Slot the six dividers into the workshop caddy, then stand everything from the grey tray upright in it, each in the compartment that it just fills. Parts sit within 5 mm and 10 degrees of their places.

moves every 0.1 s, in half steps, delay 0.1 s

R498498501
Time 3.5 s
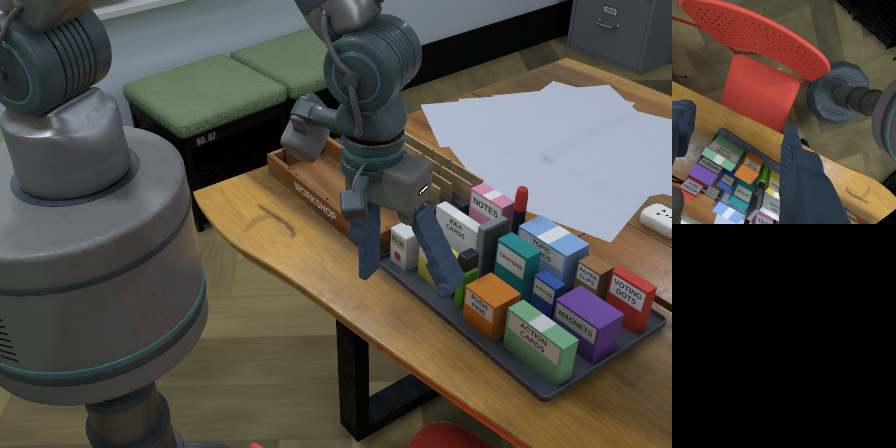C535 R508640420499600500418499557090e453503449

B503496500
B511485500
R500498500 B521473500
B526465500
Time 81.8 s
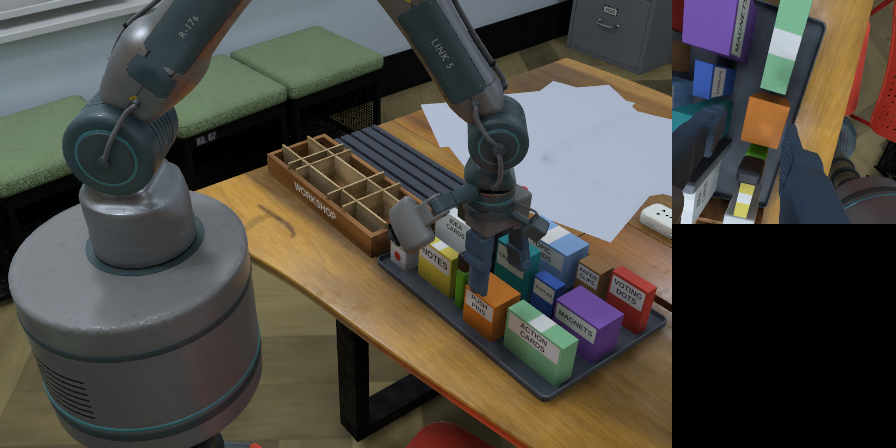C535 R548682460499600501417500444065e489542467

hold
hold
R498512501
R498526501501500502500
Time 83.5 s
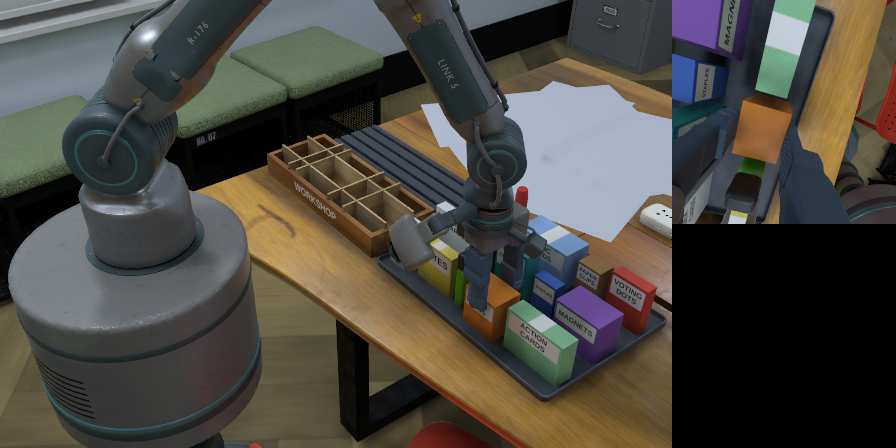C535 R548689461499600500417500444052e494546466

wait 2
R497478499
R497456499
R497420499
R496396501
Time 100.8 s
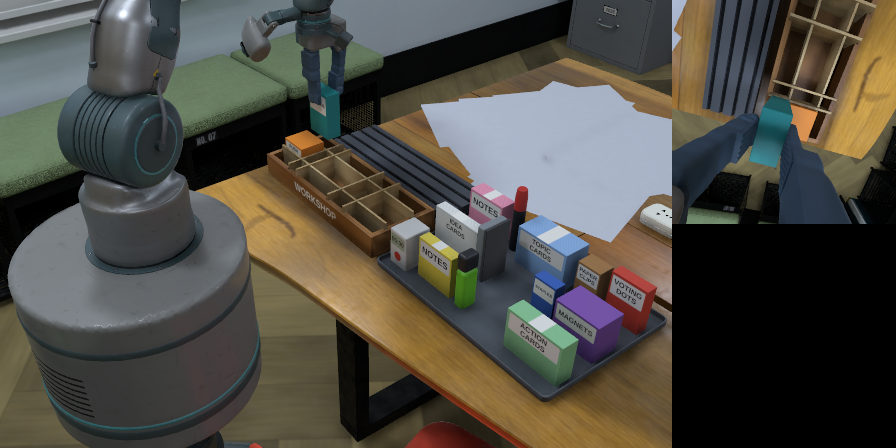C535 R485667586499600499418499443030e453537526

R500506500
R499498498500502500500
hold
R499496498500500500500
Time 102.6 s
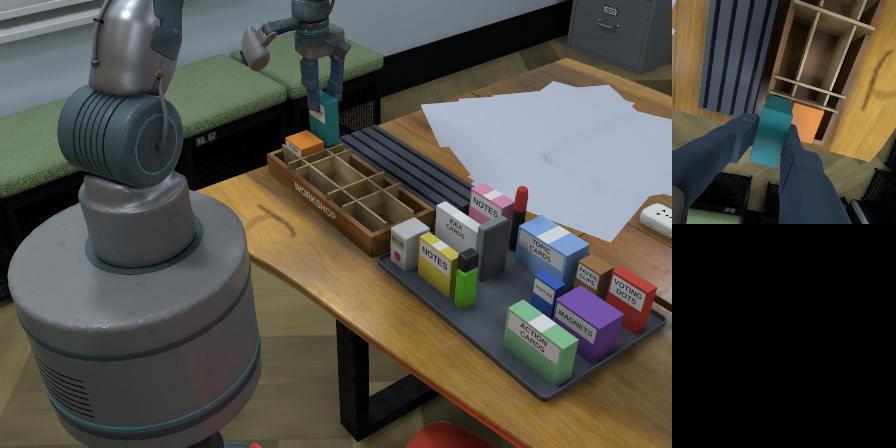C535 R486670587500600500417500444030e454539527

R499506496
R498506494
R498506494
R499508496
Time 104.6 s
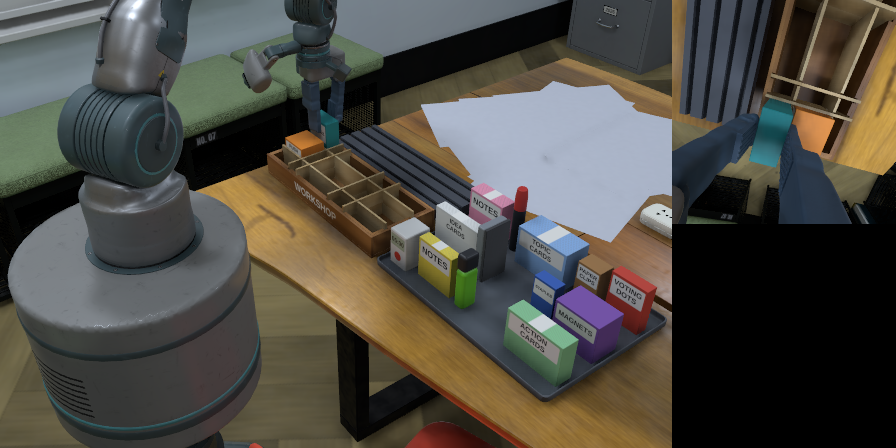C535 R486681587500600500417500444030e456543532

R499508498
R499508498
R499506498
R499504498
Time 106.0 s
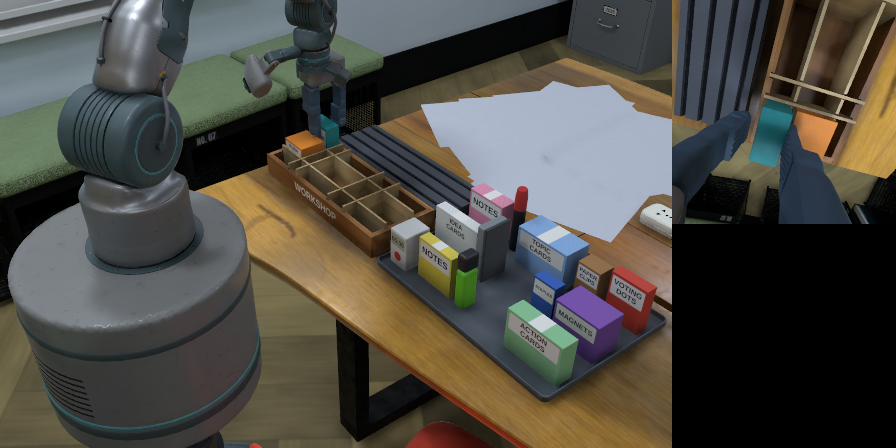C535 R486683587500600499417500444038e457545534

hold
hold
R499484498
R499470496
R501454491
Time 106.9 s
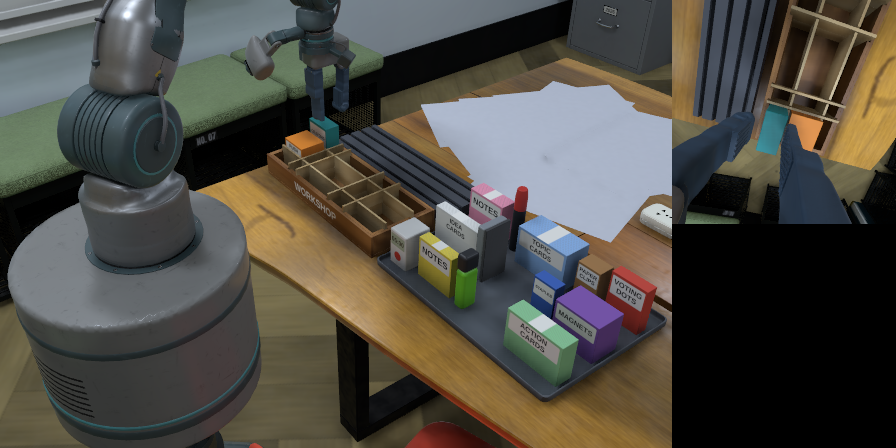C535 R489672583500600500417500444036e455539527

R571472424
R579486415
R580494415
R578500414
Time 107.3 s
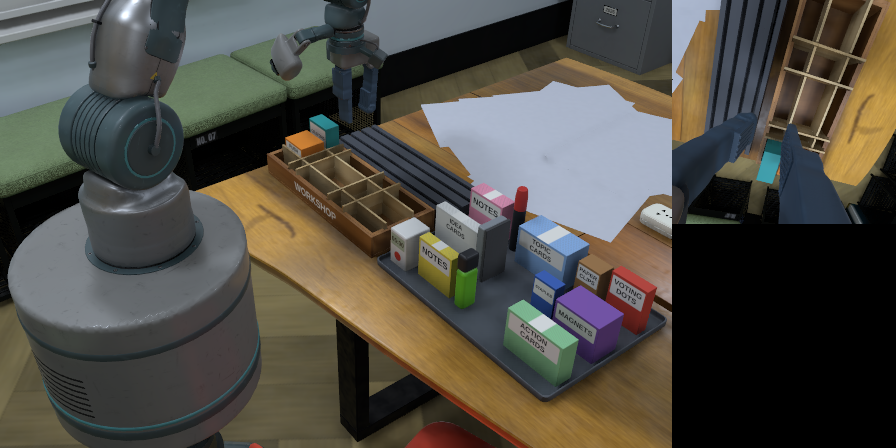C535 R503667567499600500417500444033e459535517

R578500414
R578500414
R580498415
R579498415
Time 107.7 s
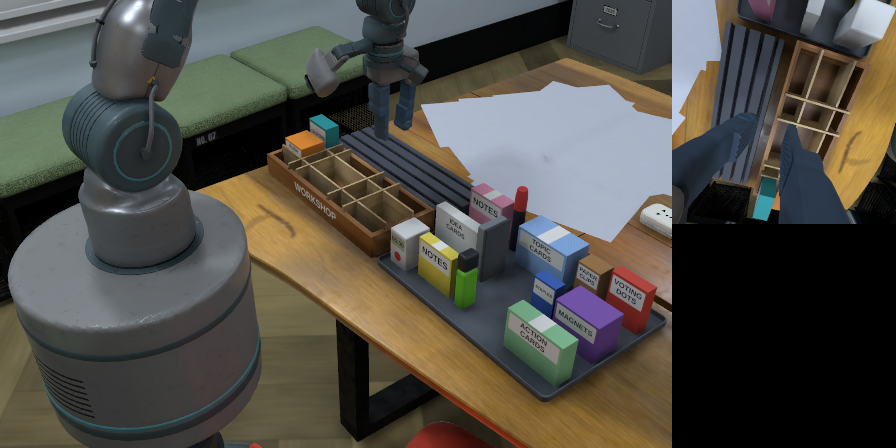C535 R519667550499600500417499444033e467535509

R579500415
R578500414
R578500414
R578500414
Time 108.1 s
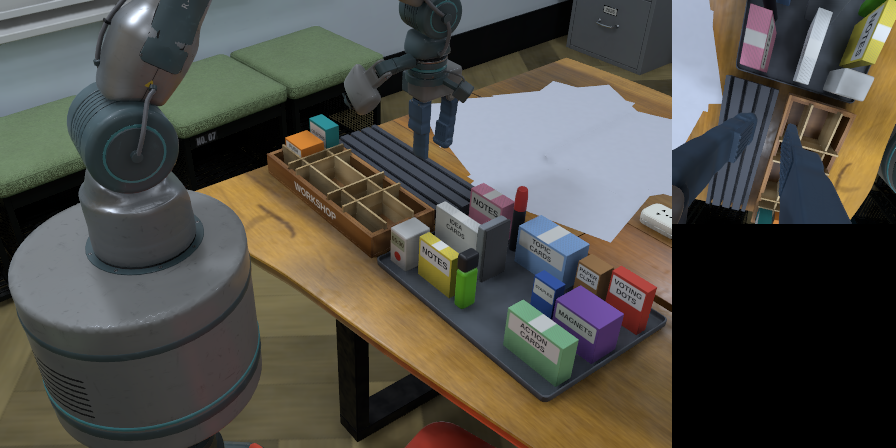C535 R536668533499600501417499444033e475536502

R579498415
R577498416
R577498416
R577500416
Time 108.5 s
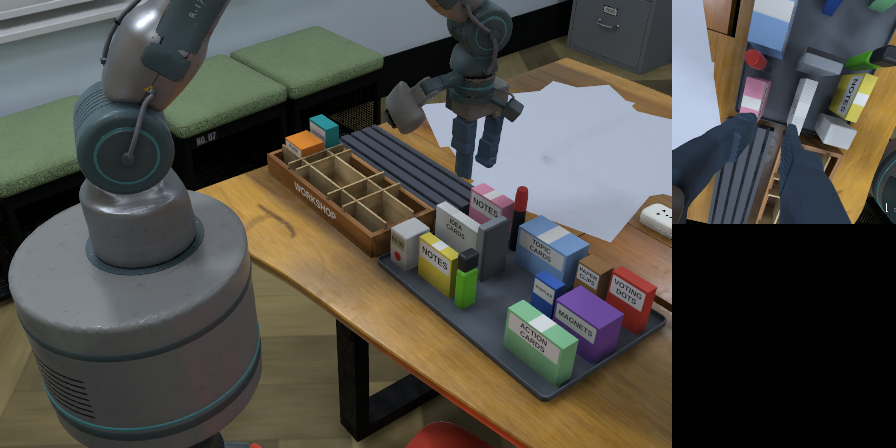C535 R552668516499600501417499444033e483539494

R577500416
R577498416
R577498416
R577498416
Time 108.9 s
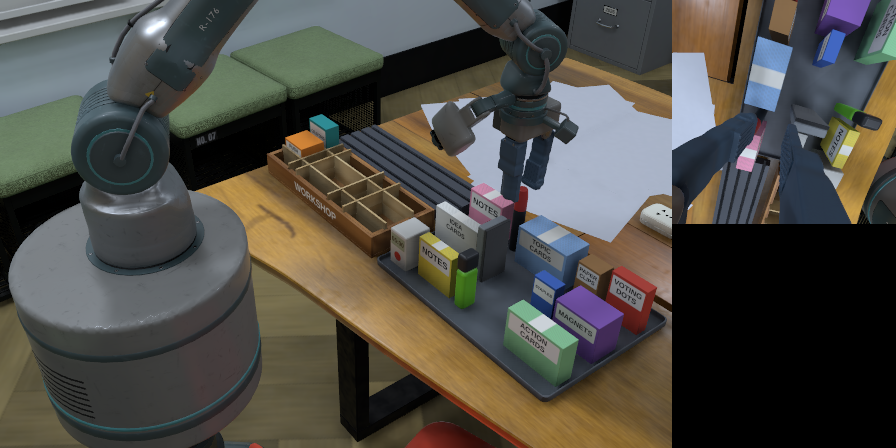C535 R570668497499600501417499444033e495547485

R576498414
R576500414
R577502416
R575508417499498498500
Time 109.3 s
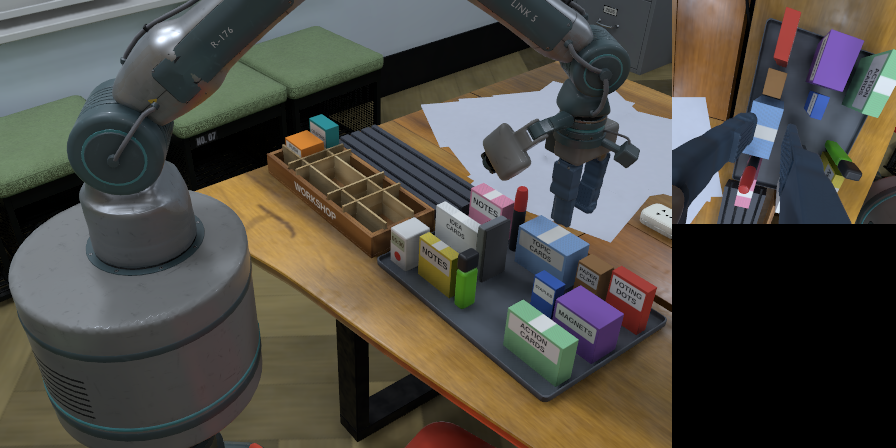C535 R586669480498600501417499444033e504556477

R574514419
R565526426
R555534439
R535536460
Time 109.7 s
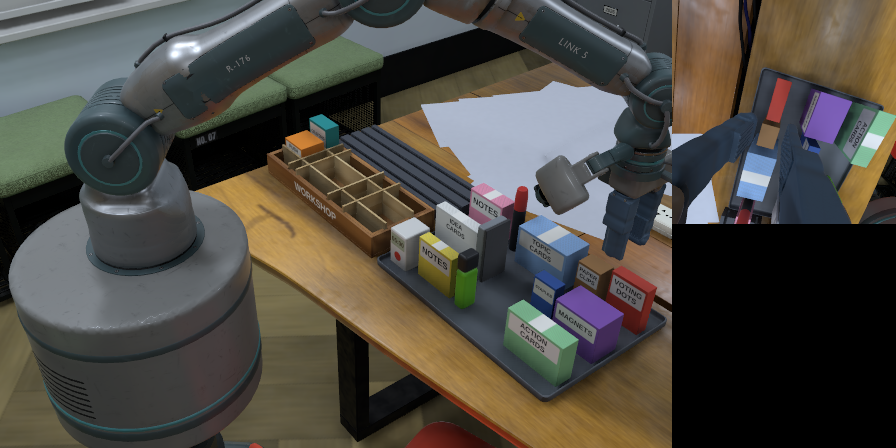C535 R600674465498600501418499443033e514571469

R517530481
R504516494
R499504498
hold
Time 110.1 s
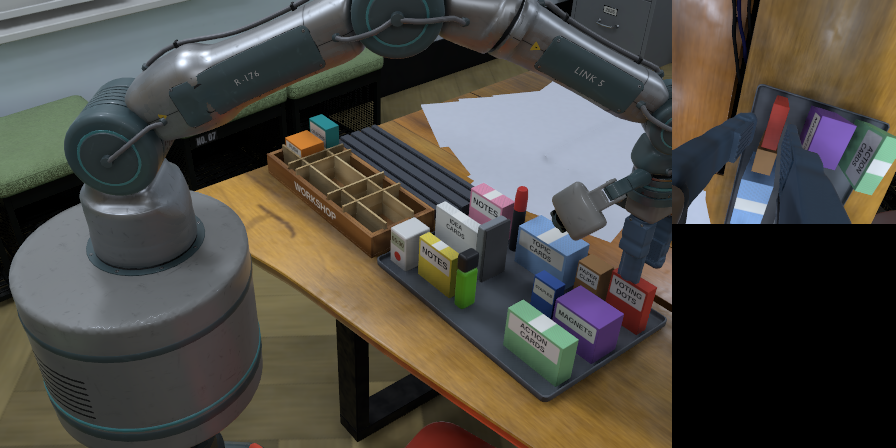C535 R603679463499600501418499443033e516575468

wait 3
R494496502
hold
R494496502
hold
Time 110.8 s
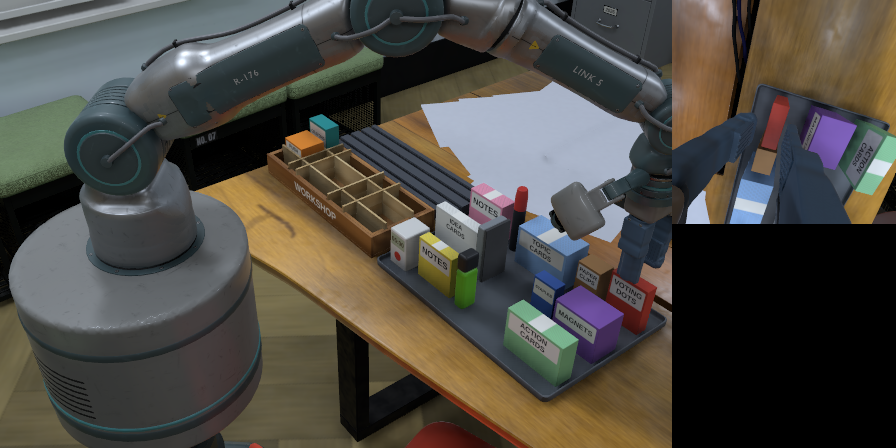C535 R603679463499600500418500443033e516575468

hold
R499510498500502500500
R499524496
R499532498
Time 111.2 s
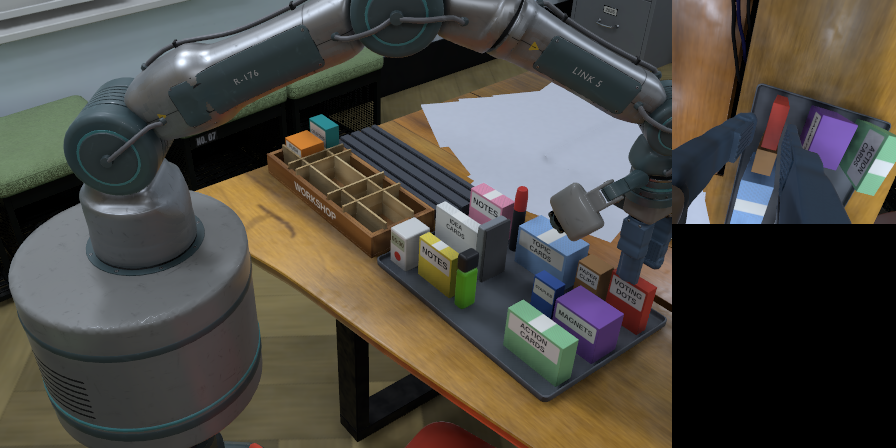C535 R603680463499600500417499444033e516575468

R501524502
R501512502
hold
hold
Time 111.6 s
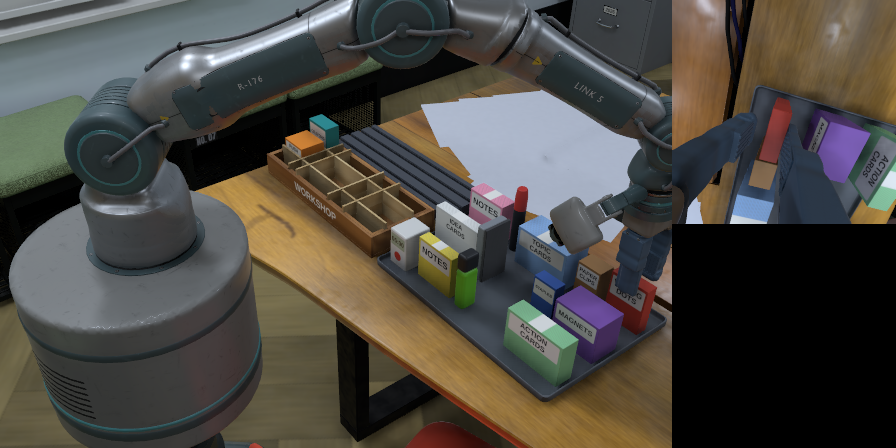C535 R603685463499600500417499444033e518579468

R498496501500500500484
hold
hold
hold
hold
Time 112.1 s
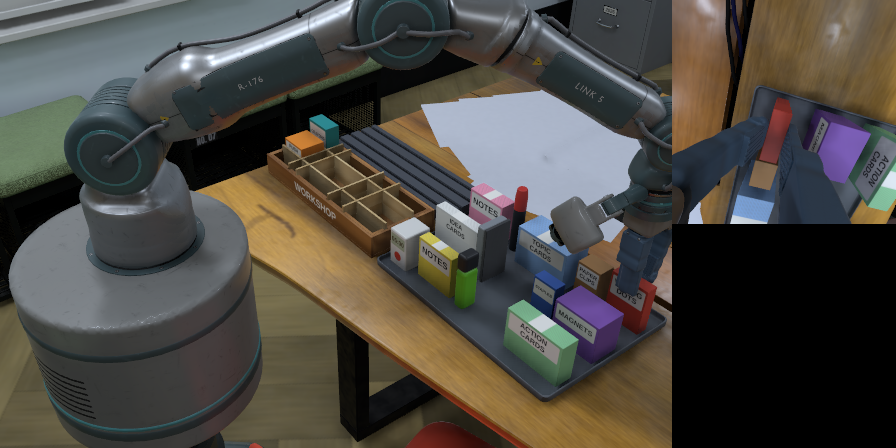C535 R603685463499600500417499444020e518579468

R496496499500500500497
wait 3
R497480499
R497456499
R496424499
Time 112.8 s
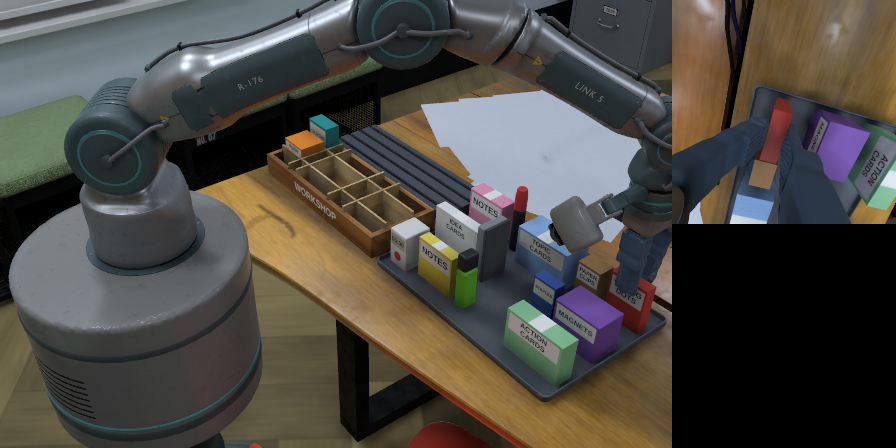C535 R603683463499600500417499444020e517577468

R492402503
R483400512
R470412523
R448430539
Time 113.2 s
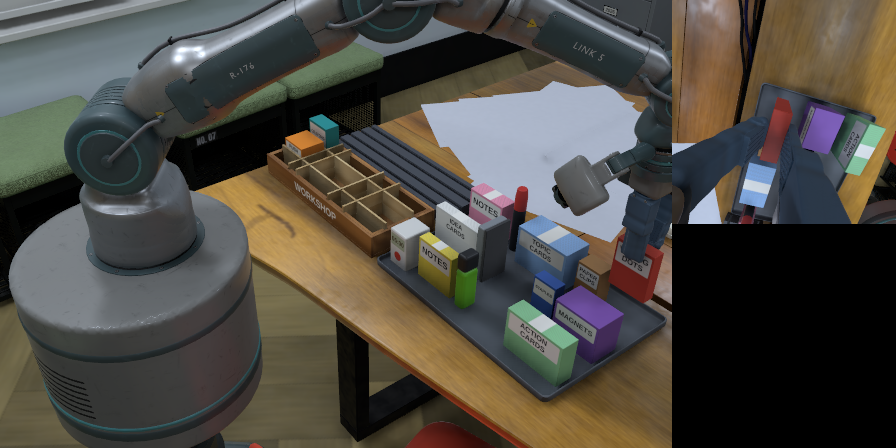C535 R602667464499600500417499444020e513569469

R432442553
R419458566
R414472570
R409486572
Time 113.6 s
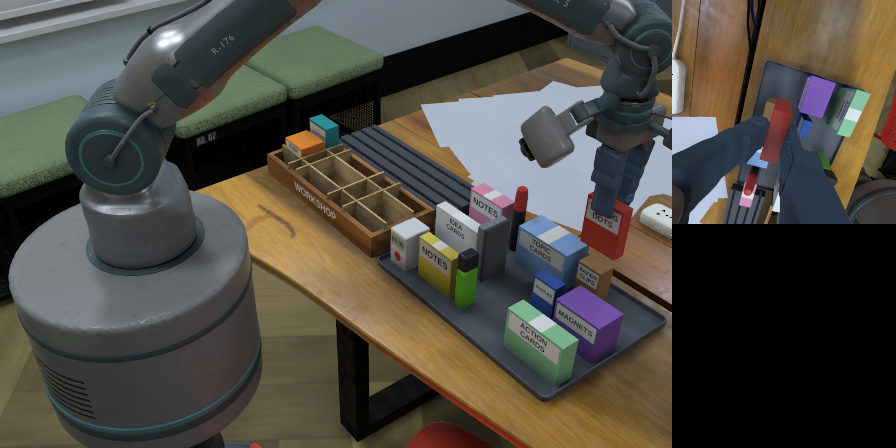C535 R588655476499600500417499444020e499550475

R407492573
R407496575
R409500574
R409500574
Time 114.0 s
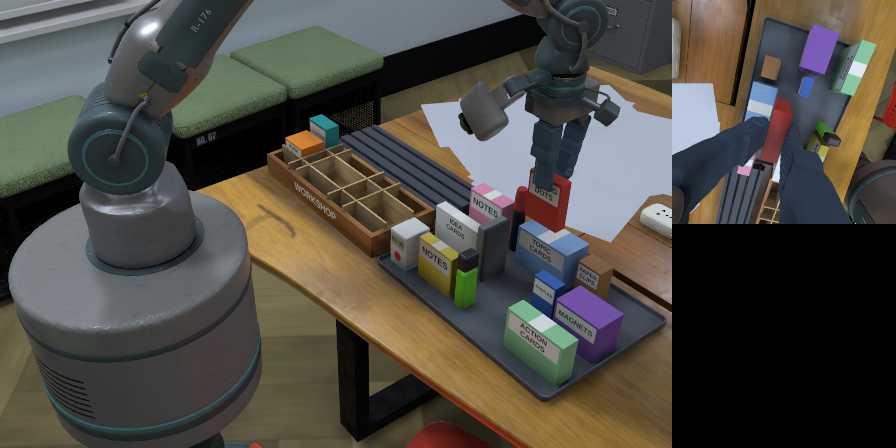C535 R572654489499600500417499444020e489542480

R409500572
R407500575
R407502575
R409500574
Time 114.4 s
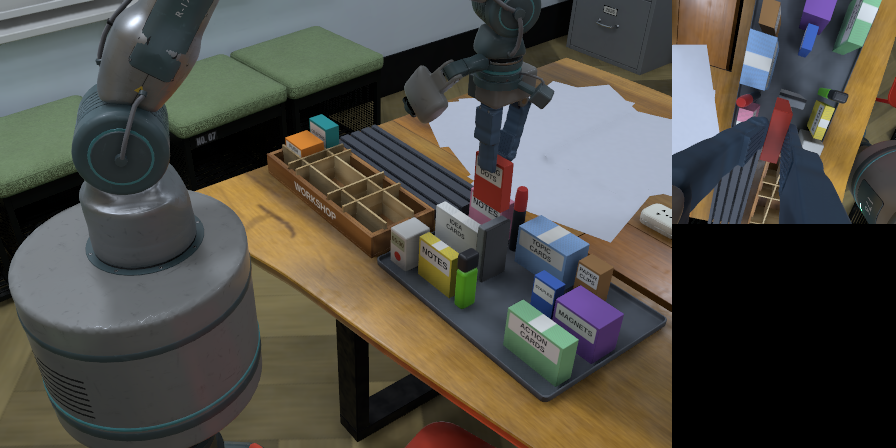C535 R551655506500600500417499444020e475533488

R409500572
R409500574
R407500575
R407500575
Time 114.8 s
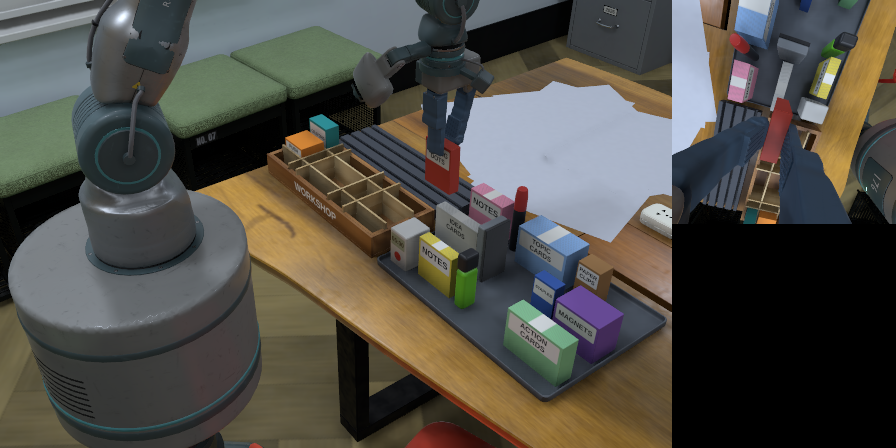C535 R535655519500600499417499444020e468530491

R407500575
R409500574
R409502574
R410500576
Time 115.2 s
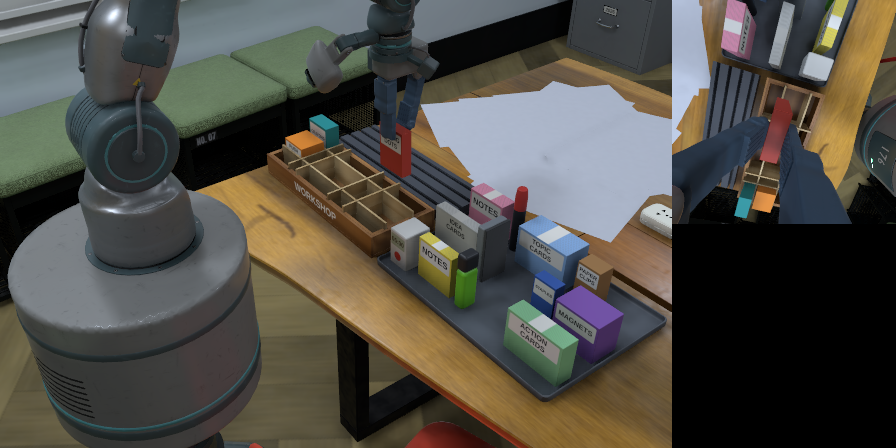C535 R517656533500600499417499444020e458527495

R408500577
R407500575
R409502574
R410504576
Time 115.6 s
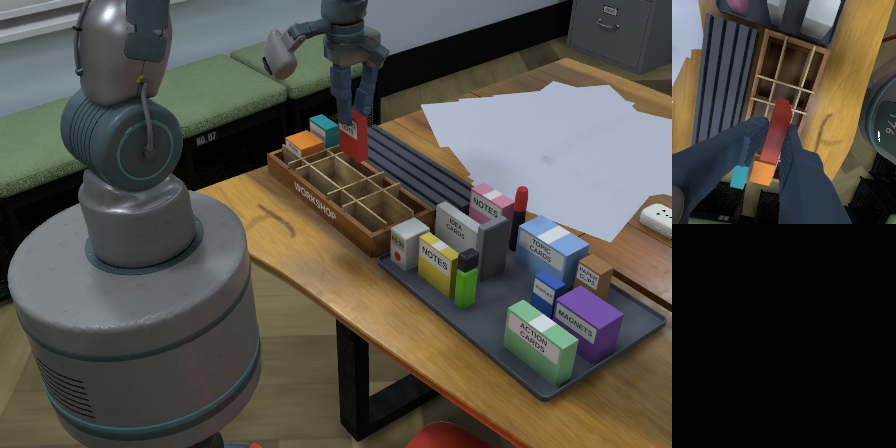C535 R496657550500600499417499444020e449525501

R410508576501500504500
R409514574
R412522571
R424534562
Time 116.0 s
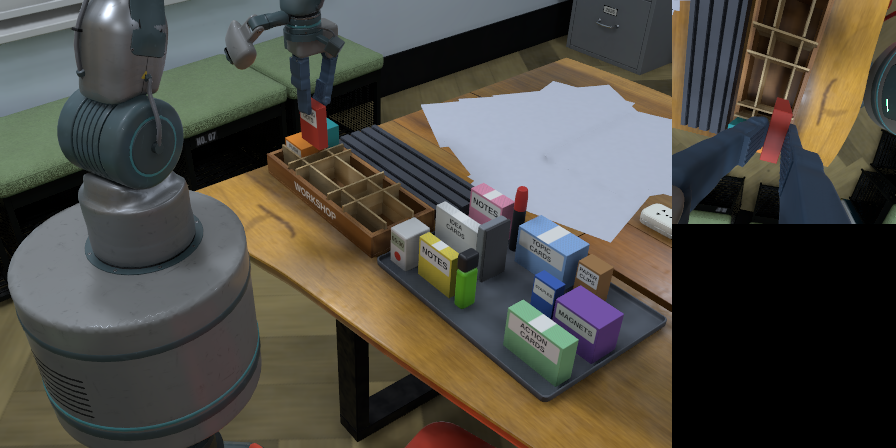C535 R478659565499600499417499444020e444527509

R441542550
R464544531
R483536517
R495520504
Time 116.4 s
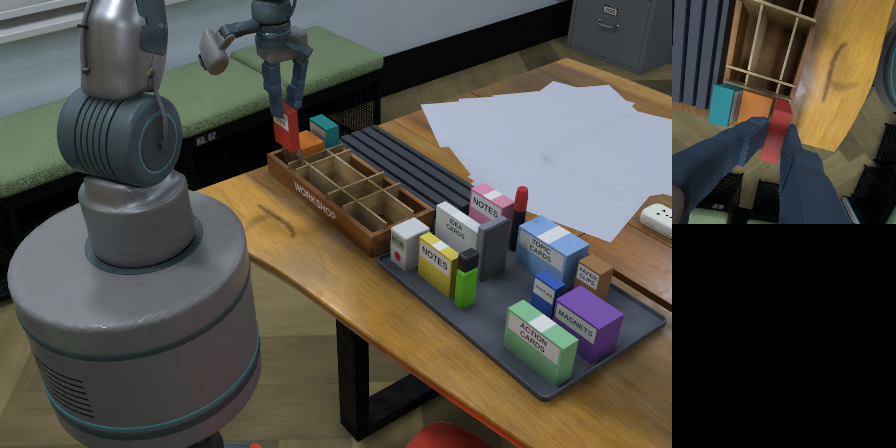C535 R468668574499600499417499444020e444531518

R500506500
hold
hold
hold
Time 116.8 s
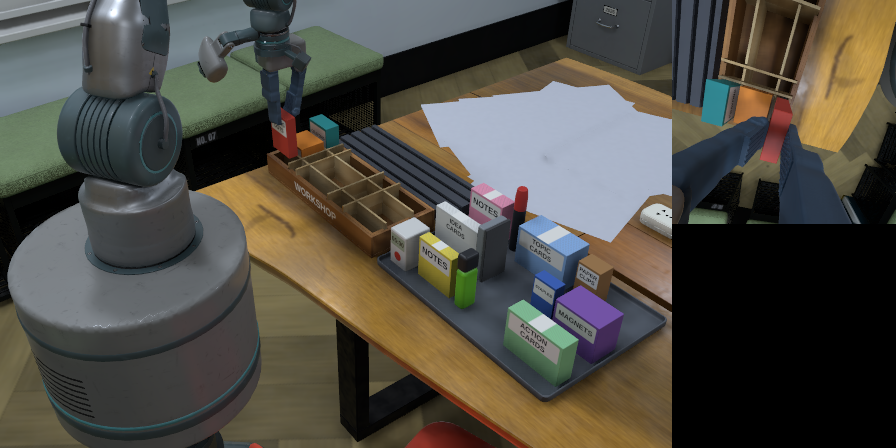C535 R467670574499600499417498444020e444531519

hold
R501498497
hold
R501498497
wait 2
R499500496
R499502496
R497506497
